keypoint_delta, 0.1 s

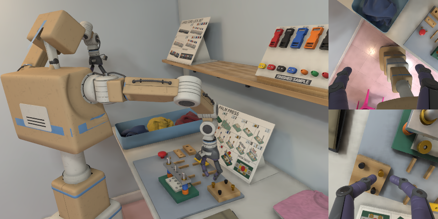R 142 644 994, -1 100 0, -63 -1 78, 26, tips 0 -21 146, 0 21 147. L -403 261 1459, 0 100 0, 84 0 -55, 126, tips 0 75 146, 0 -74 147. Base. Camera 1497, -3 30 95, 99 10 0

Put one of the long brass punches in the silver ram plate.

R506509498503499504506500495t500500500i500500500 L500500500 B500500500
